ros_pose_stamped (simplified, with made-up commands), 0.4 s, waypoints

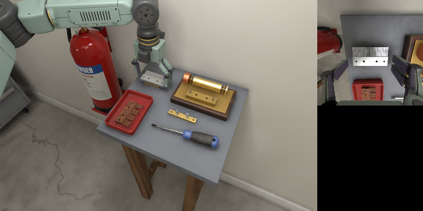R 649 -313 35, 0 0 -100, -40 -92 0, 108. Base. Camera 116 -397 547, 62 8 -78, 7 -100 -5
pose: {position: {x: 0.6493, y: -0.3131, z: 0.0352}, orientation: {x: -0.979, y: 0.202, z: 0.000, w: 0.002}}
gripper: {position: 0.1078}
base: {forward: 0.0000, left: 0.0000, turn_left: 0.000}

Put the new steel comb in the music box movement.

pose: {position: {x: 0.6490, y: -0.3134, z: 0.0272}, orientation: {x: -0.980, y: 0.200, z: -0.002, w: 0.000}}
gripper: {position: 0.0644}
